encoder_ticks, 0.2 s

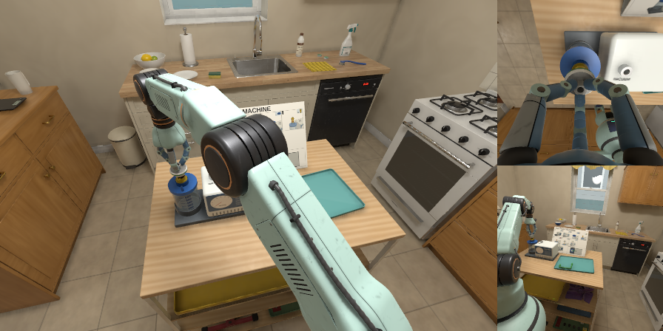R joints -19 47 46 -2 83 146, 618 207 237, 0 0 -100, -61 -79 0, 13, tips 0 -14 146, 12 8 146, -14 8 146. Torso joints 305. Base. Camera 48 180 704, 69 -27 -67, -36 -93 0
1836,2577,2566,2029,2988,3715,13,0,-14,146,12,8,146,-14,8,146,305,0,0,2048

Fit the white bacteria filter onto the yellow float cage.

1836,2577,2567,2030,2987,3714,0,-1,-3,141,-1,2,140,2,-3,137,305,0,0,2048
